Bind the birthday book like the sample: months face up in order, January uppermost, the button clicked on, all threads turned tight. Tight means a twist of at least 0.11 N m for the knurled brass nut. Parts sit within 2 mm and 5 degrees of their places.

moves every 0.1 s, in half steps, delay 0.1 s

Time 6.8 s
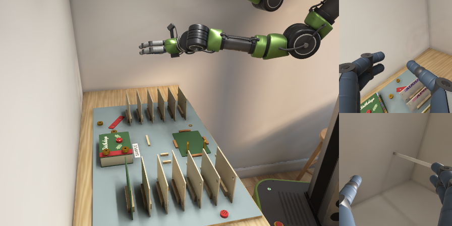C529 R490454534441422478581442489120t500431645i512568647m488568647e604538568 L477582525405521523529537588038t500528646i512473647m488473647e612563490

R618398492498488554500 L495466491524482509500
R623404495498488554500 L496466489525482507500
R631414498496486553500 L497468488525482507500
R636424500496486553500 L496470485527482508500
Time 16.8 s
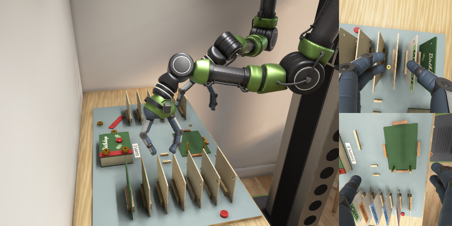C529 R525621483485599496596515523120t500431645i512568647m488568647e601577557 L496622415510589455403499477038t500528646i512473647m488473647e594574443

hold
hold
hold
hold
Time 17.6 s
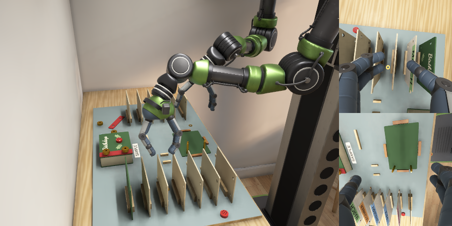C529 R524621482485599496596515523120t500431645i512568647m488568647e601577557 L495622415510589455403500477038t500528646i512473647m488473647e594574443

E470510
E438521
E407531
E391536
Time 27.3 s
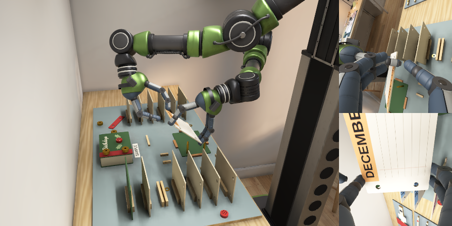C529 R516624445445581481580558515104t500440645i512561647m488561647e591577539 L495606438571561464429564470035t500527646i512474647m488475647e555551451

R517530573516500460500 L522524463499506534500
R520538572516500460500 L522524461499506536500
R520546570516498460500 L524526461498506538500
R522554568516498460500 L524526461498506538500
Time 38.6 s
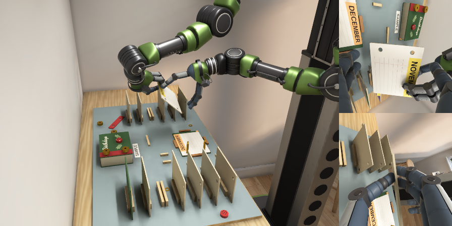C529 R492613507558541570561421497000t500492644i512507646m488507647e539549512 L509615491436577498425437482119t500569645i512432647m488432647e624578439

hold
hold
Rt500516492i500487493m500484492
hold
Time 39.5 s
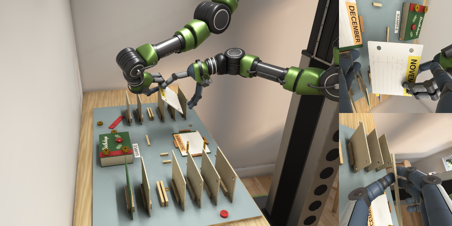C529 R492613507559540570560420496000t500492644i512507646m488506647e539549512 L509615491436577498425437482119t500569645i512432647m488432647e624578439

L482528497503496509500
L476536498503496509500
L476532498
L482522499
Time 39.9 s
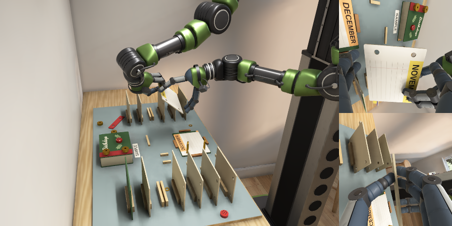C529 R492613507559540570560420496000t500492644i512507646m488506647e539549512 L505620490433574498428434480119t500569645i512432647m488432647e622578441

L490512501t500496500i500504500m500504500
L496504501t500491500i500507500m500508500
Lt500495501i500504501m500504501
Lt500498500i500502500m500502500
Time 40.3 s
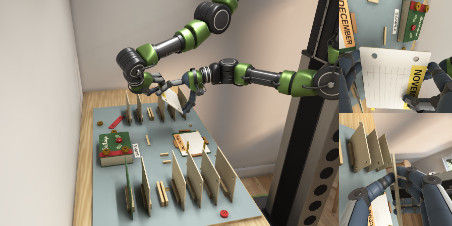C529 R492613507559540570560420496000t500492644i512507646m488506647e539549512 L504622490433574498428434480108t500563646i512437647m488437647e621578442

Lt500499500i500501500m500502500
Lt500491501i500507501m500507501
Lt500485502i500511502m500512502
Lt500483502i500514502m500514502
L502500500
Lt500484501
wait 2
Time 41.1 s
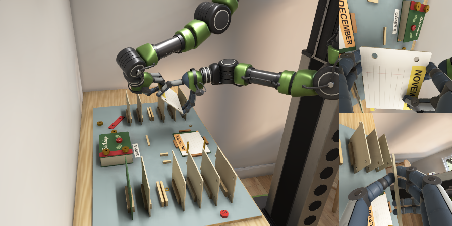C529 R492613507559540570560420496000t500492644i512507646m488506647e539549512 L503622490433574498428434480104t500560646i512439647m488439647e621578442

Rt500508496i500493497m500492496
R500496502t500499500i500499500m500499500
Rt500498500i500501500m500501500
Rt500498500i500503500m500503500 L504500501
R496492499t500497500i500504500m500504500 L512506504
R492488497t500495500i500506500m500508500 L519514505500500498500
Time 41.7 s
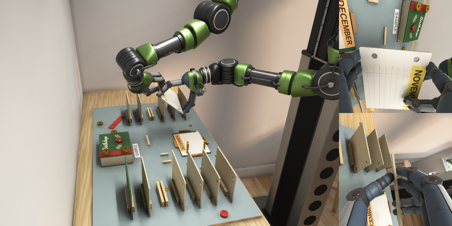C529 R492613507559540570560420496003t500489645i512510646m488509647e538548512 L504622490433574498428434480104t500560646i512439647m488439647e621578442

R488484496t500494500 L526522504501500494500
R486484496500500502500t500496501 L531528497501498490500
R484486498497500508500m500502500 L533532485501498478500
R482488497494498515500t500495501i500505501m500504500 L534532475501498468500
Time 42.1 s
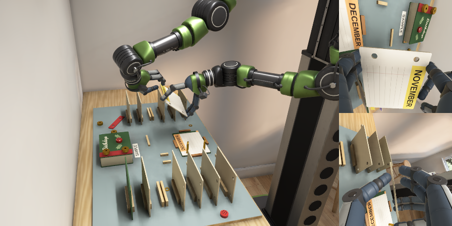C529 R489610507558541570561421496014t500484645i512514646m488516647e536546511 L509627490437578498424439479104t500560646i512439647m488439647e622578440

R486498502490494525500t500488500i500513500m500512500 L535532469502500462500
R489504504487492530500t500488500i500513500 L535532467502500460500
R495510507486492536500 L535532467502500460500
R495510509486492538500 L535534467502500458500
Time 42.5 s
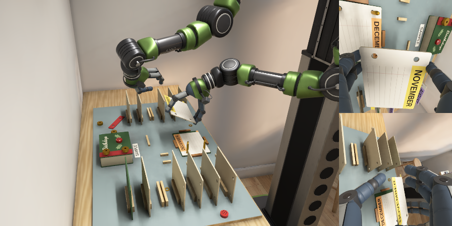C529 R486611507547555569574432504037t500472646i512526646m488526647e544555516 L515634484458591498412458478104t500560646i512439647m488439647e624578439

R495512509486492538500 L533534467502500458500
R493512509486492538500 L533534467502498458500
R493514507486492538500 L533534467502498460500
R493514507486490538500 L533534469502498460500
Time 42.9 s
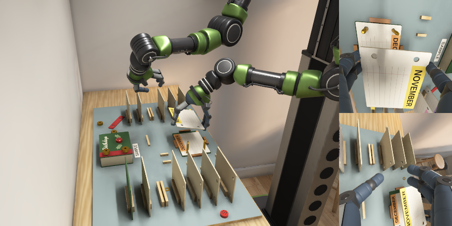C529 R484614508529570565587453512040t500471646i512528646m488527647e555564522 L521640478482598499404482478104t500560646i512439647m488439647e623578440

R493514507484490538500 L528528476503500468500
R493512507486492536500 L521520483502500476500
R495510507487494530500 L514510490500500486500
R497506506493496523500
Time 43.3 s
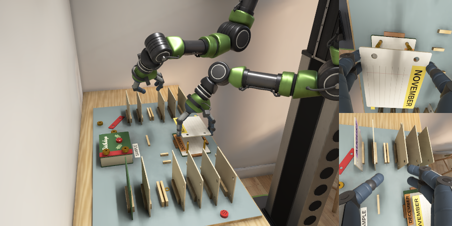C529 R482617509509579560595474520040t500471646i512528646m488527647e565570528 L525644474498600500403498478104t500560646i512439647m488439647e621578442

R499504504496496514500 L502500498
hold
hold
hold
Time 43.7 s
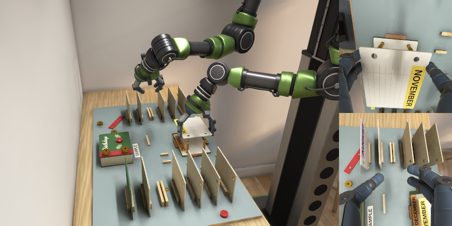C529 R481617509503581559596480522040t500471646i512528646m488527647e567571530 L525645473499600500403499477104t500560646i512439647m488439647e621578442

hold
Rt500496500i500504500m500504500 L502506500504500503500
Rt500488500i500512500m500513500 L502512500506500503500
Rt500480500i500520500m500520500 L504520501
Rt500475500i500525500m500526500 L504524501
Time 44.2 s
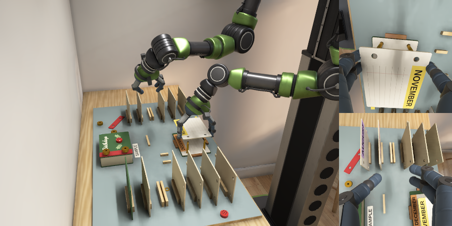C529 R481617510503581559595480522060t500461646i512538647m488538647e567571530 L525647474498600502403499477104t500560646i512439647m488439647e622578442

Rt500474500i500525500m500526500 L502526500
Rt500478499i500523499m500521499 L502524500
Rt500486499m500514499 L500526500
L502526500
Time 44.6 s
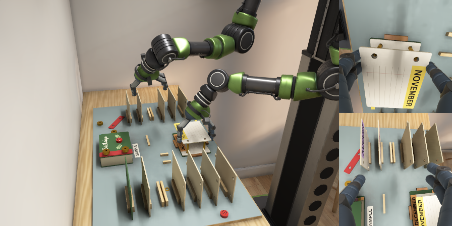C529 R481617509503581559595480522115t500433646i512566647m488565647e567571530 L525651473498600502403499477104t500560646i512439647m488439647e621578442

Ri500502500 L502528502
L502528500
L502528500
L502526500
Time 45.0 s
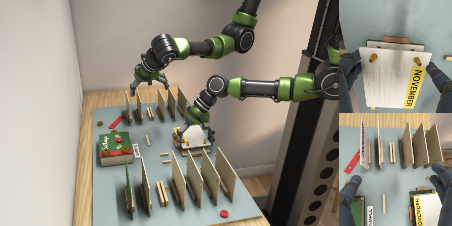C529 R481617509503581559595480522120t500431645i512568646m488568647e567571530 L525657474498600502403499477104t500560646i512439647m488439647e620578442

L502522500
L502516502t500488501i500510501m500510501
L502510500t500496501i500503501m500503501
L502506500t500501500i500499500m500499500
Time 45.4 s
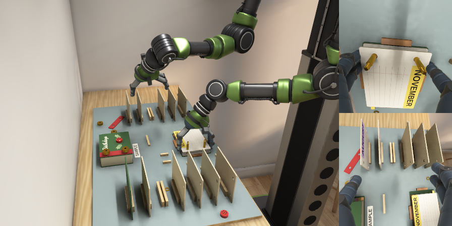C529 R481617509503581559595480522120t500431645i512568646m488568647e567571530 L525660474498600502403499477105t500561645i512439647m488439647e619578443

Lt500502500i500498500m500498500
Lt500503500i500497500m500497500
Lt500504500i500496500m500496500
L502496500t500507500i500494500m500495500
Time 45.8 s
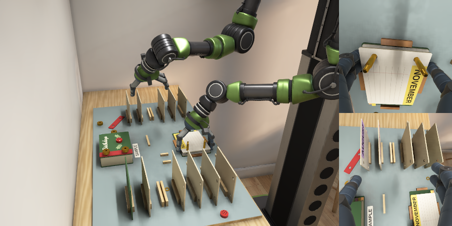C529 R481617509503581559595480522120t500431645i512568646m488568647e567571530 L525661474498600502403499477112t500564645i512435647m488435647e619578443

L502480500t500505500i500497500m500497500
L502462500t500495500i500504500m500504500
R507500497496500501500 L502440500t500488500i500512500m500512500
R515502492494500501500 L502426500t500488500
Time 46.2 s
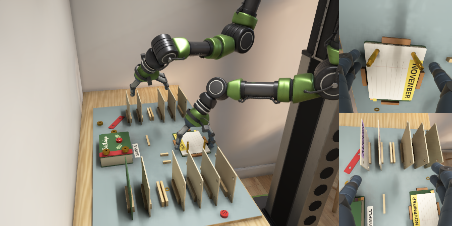C529 R481617509503581558596480522120t500431645i512568646m488568647e568571530 L525655473498600502403499477108t500563646i512437647m488437647e620578442

R522504489491500503500 L503418494498500500500t500488500i500511500m500511500
R528504486490500502500 L504418484496500499500t500488500i500511500m500511500
R533508483485500504500 L507428465490500497500t500488500i500511500m500511500
R540510478483500504500 L510440447486500496500t500488500i500511500m500511500
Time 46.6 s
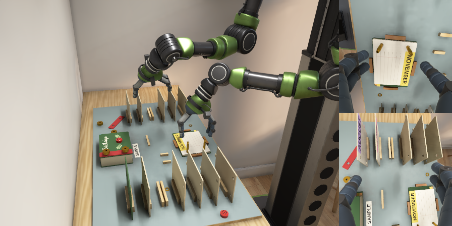C529 R485619507502585553596483523120t500431645i512568646m488568647e571573532 L526641471498600500403498477080t500548646i512451647m488451647e623578441

R544512474481502505500 L512452433483500493500t500488500i500511500m500512500
R551512471479502505500 L513460427481500495500t500488500i500512500m500512500
R555514470477502507500 L513466425479500495500t500488500i500512500m500512500
R560516466474500508500 L513470423477500494500t500495500i500512500m500512500
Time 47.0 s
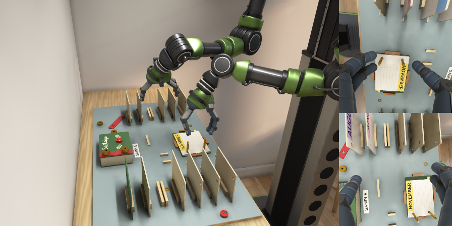C529 R494621501499591542596490524120t500431645i512568646m488568647e578575536 L527633458501599489403499478053t500534646i512464647m488464647e626578440

R566518463471500508500 L513474423477500493500t500495500i500505500m500505500
R573520460469500507500 L514478421477500493500t500496500i500506500m500505500
R577522457466500509500 L514484421477500494500t500496499i500502499m500502499
R582524454464502509500 L514490419475500494500t500492498i500507499m500506499
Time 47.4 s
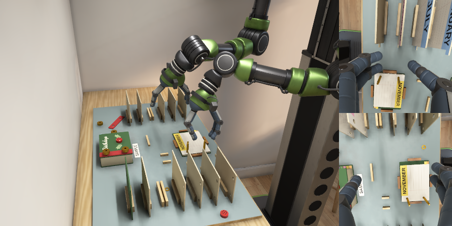C529 R505625493493597525597500525120t500431645i512568646m488568647e589577543 L529630444505597476402500478040t500529646i512471647m488471647e628577440

R588526450462502511500 L514496419475500494500t500497499i500502499m500502499
R591526449460502510500 L513498423475500494500t500494499i500505499m500505499
R577524457466500509500 L512500433479500495500t500503501i500499500m500499500
R560518466473500506500 L510500445482500495500m500499501
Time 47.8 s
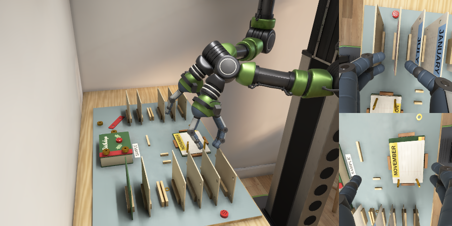C529 R520630484487599503597512523120t500431645i512568646m488568647e598578553 L531629429508592462402500478031t500524644i512475646m488475646e629577441

R533510483 L508502459486500496500i500498501
R515504492 L506500471490500497500
L504500484494500499500
hold
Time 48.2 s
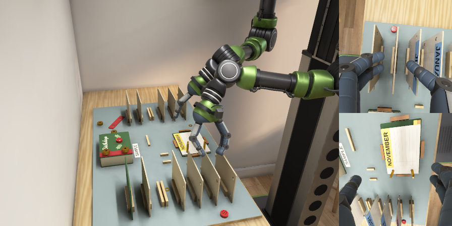C529 R524631481485599497596515522120t500431645i512568646m488568647e600577556 L532629423510589456402500478037t500528645i512473647m488473647e629577441

hold
L502498500
hold
L502500500t500496500i500504500m500505500
L500512502498498500500i500505500
L500528502t500495500i500505500m500505500
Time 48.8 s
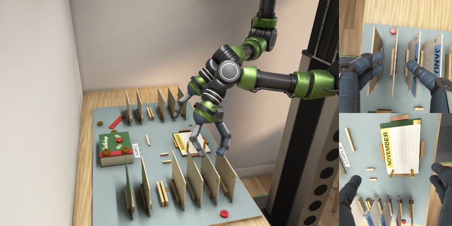C529 R524631481485599497596515522120t500431645i512568646m488568647e600577556 L532629423510589455402500478034t500526645i512475647m488475647e629577441

L502544502t500496500i500505500m500505500
L502550500t500496500i500505500m500505500
L502546500t500496500i500505500m500505500
L502534500t500496500i500505500m500505500
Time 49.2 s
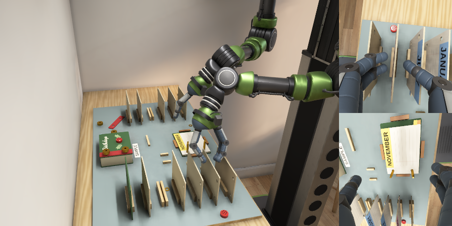C529 R524631481485599497596515522120t500431645i512568646m488568647e600577556 L532637423511589455403500477023t500521645i512480647m488481647e628577441

L502518500t500496500i500505500m500505500
L502508500t500496500i500505500m500505500
Lt500496500i500505500m500506500
Lt500496500i500505500m500506500
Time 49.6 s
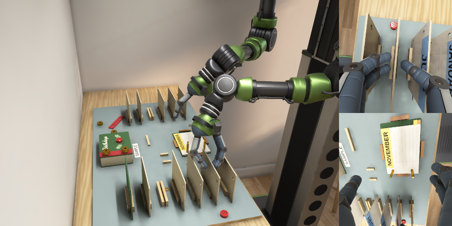C529 R524631481485599497596515522120t500431645i512568646m488568647e600577556 L532641423511589455403500477013t500516645i512486647m488486647e628577441

Lt500496500i500505500m500506500
Lt500496500i500505500m500506500
Lt500496500i500505500m500505500
Lt500496501i500505500
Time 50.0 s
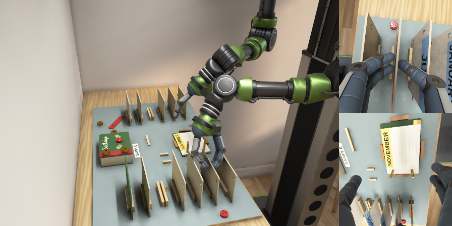C529 R524631481485599497596515522120t500431645i512568646m488568647e600577556 L532641423511589455403500477002t500512645i512491647m488493647e628577441

Lt500497499i500503499m500504498
Lt500491495i500507496m500509495
Lt500484491i500512494m500514493
L502496500t500483490i500513493m500515492
L502490500t500483491m500515493
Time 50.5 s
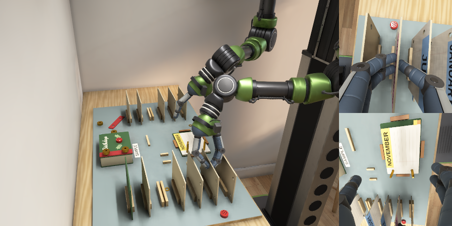C529 R524631481485599497596515522120t500431645i512568646m488568647e600577556 L532641423511589455403500477000t500509644i512495646m488494646e628577441

L502480500
L502468502
L502454502
L499430506
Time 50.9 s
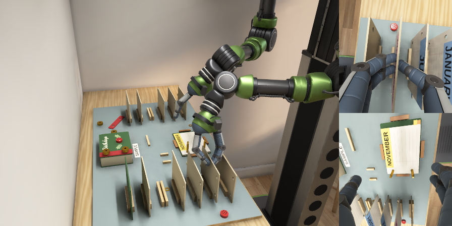C529 R524631481485599497596515522120t500431645i512568646m488568647e600577556 L532636423511589455403500477000t500509644i512495646m488494646e629577441

R502498500 L499410510
R502496498498500502500 L497392522
R501492494497500506500 L493384531
R499490492495500509500 L484384538501498494500
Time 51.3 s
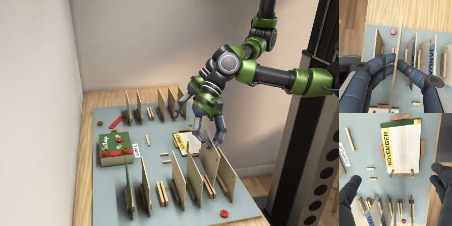C529 R524630481484599496596516522120t500431645i512568646m488568647e600577557 L531618426510589455403499477000t500509644i512494646m488495646e628577441

R500486488494500511500 L476396539500498486500
R498484486494500515500 L458432534502496474500
R496480483491500517500 L445470528503494464500
R497476479491500521500 L436498523504492458500
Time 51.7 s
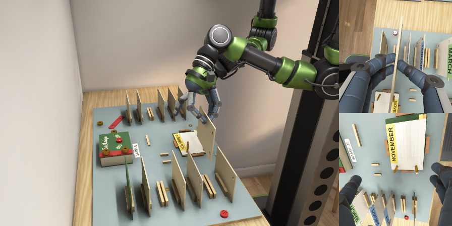C529 R523628478476597492594525521120t500431645i512568646m488568647e601577558 L525605432522587456404512475000t500509644i512494646m488495646e611577444

R496474475489500523500 L434506523505492456500
R496470471488500527500 L434508521505494456500
R497466469485500530500 L436508521505494456500
R497464463485500532500 L437508519505494456500
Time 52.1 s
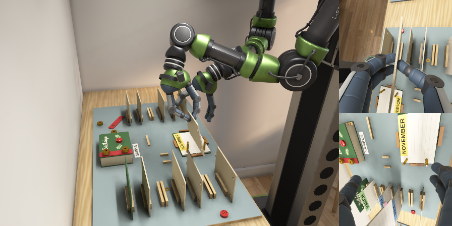C529 R521623473461591486589541519120t500431645i512568646m488568647e601577560 L514607436547578459412539472000t500509644i512494646m488495646e587571449

R499462453483500534500 L437510519506492458500
R506464432483500536500 L437510519506492458500
R515466411483500534500 L439510519506494460500
R522470390485500530500 L449508515503496466500
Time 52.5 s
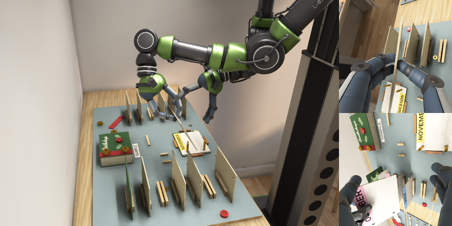C529 R521616462443579478579560513120t500431645i512568646m488568647e598577557 L502608440568563463427561469000t500509644i512494646m488495646e563558452

R524474380488500527500 L466506511504496474500
R506474380491500523500 L485504506502498486500
R483474384491500519500 L498500502
R465476408494500513500 Lt500485492m500516492
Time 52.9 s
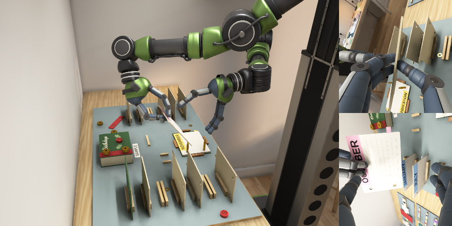C529 R521611441432568473569572509120t500431645i512568646m488568647e593577541 L498609441576555465435570469000t500509644i512494646m488495646e550546454

R463480436495500507500
R472488468
hold
hold
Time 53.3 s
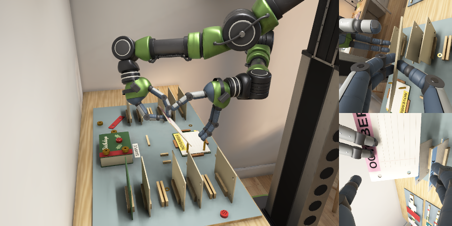C529 R515609432430565472566575508120t500431645i512568646m488568647e590576532 L498609441576555465435569469000t500509644i512494646m488495646e551546453

hold
hold
hold
hold
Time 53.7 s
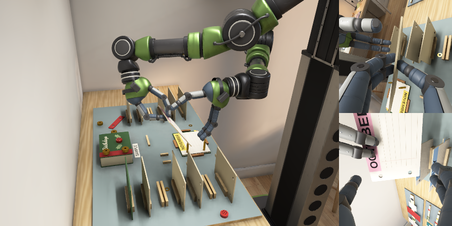C529 R515609433430565472566575507120t500431645i512568646m488568647e590576532 L498609441576555465435569469000t500509644i512494646m488495646e551546453

R486512496499502508500
R473526492498504514500
R465530489500502514500
R470526487
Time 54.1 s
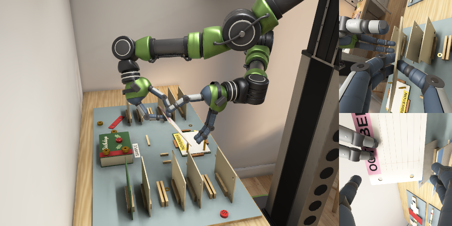C529 R511612431425561473562578506120t500431645i512568646m488568647e589575529 L498609441576555465435569469000t500509644i512494646m488495646e551546453

R479518493500500502500
R488510496t500504500i500495500m500496500
Rt500509500i500493500m500493500
R500500500t500505501i500496501m500497501
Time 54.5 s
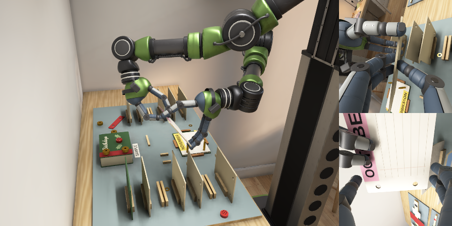C529 R508615430425560473561579506112t500435646i512564647m488564647e588574526 L498609441576555465435569469000t500509644i512494646m488495646e551546453

Rt500502500i500498500m500498500
Rm500496500
Rt500499500i500501500m500497500
Rt500501500i500499500m500501500
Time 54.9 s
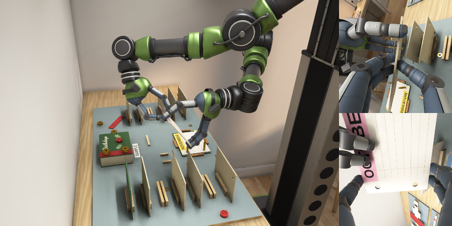C529 R508615430425560473561579506110t500436646i512563647m488562647e588574526 L498609441576555465435569469000t500509644i512494646m488495646e551546453

Rt500508501i500494501m500497501
Rt500515502i500489502m500491502
Rt500517502i500486502m500487502
hold
Rt500516501i500485501m500487501
Lt500489495i500510496m500512494
Lt500496499i500503499m500504499
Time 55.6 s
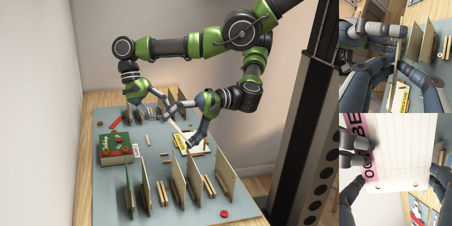C529 R508615430425560473561579506104t500440646i512561647m488561647e588574526 L498609441576555465435569469000t500509644i512494646m488495646e551546453

Ri500486502 L500496500t500501500i500499500m500499500
Lt500502500i500498500m500498500
R502500500 Lt500503499i500497499m500497499
R510508501 L498492502t500504500i500496500m500496500
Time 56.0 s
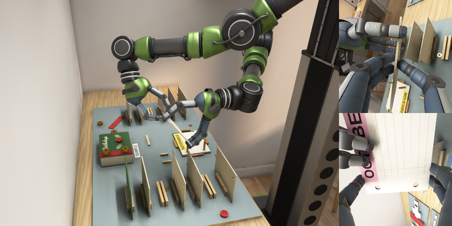C529 R508615430425560473561579506104t500440646i512561647m488561647e588574526 L497609441576555465435569469002t500512644i512492646m488493647e550546453

R516518504 L494486501t500506501i500493500m500492500
R522524513503500496500 L490482501t500504501
R525528524506500489500 L490482499t500502501
R524526544509500477500 L493486491499500506500
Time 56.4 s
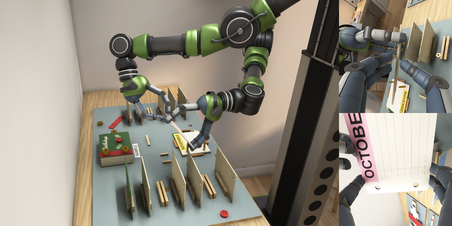C529 R511619432427562474563577507104t500440646i512561647m488561647e589575527 L496606441576555465435569469014t500517645i512486646m488486647e548544454

R521522562513500468500 L496490483500502514500t500504500i500494500m500494500
R519518574516498462500 L508504473498504524500t500512500i500487500m500487500
R519518576516498460500 L517516466499506532500t500512500
R519520574516498460500 L524524461498508538500
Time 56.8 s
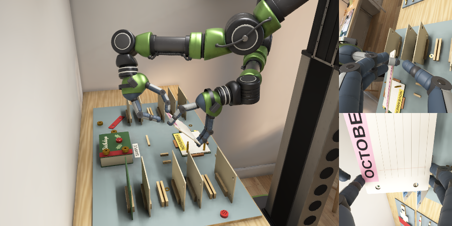C529 R515624444442579479578561513104t500440646i512561647m488561647e591577538 L495607437567564464426561470032t500525645i512476646m488476647e557552451

R520524572516498460500 L524526459498508540500
R520530572516498460500 L525526457498508540500
R520538572516498460500 L523528457498506538500
R522546570518498460500 L522528459498506538500
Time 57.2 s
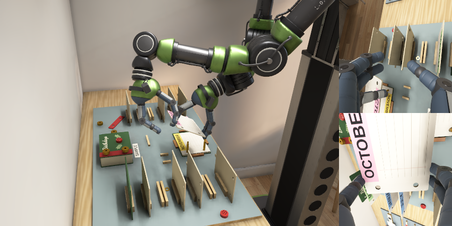C529 R519629456464592486590538519104t500440646i512561647m488561647e593578545 L498612429548579461412541474039t500529645i512472646m488472647e573565447

R522554568518500460500 L522528461498508538500
R523558566518500458500 L519522466497506532500
R523558564516500460500 L516516476498504524500
R518548553513498468500 L510508487
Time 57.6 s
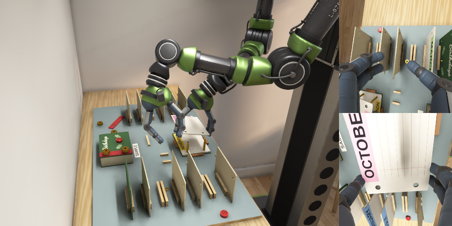C529 R523639468488599496597512522104t500440646i512561647m488561647e594578547 L501617423530586459405522477040t500529645i512472646m488472647e587572444

R514536541510498475500 L505504495499502506500
R507520523
R504508511
hold
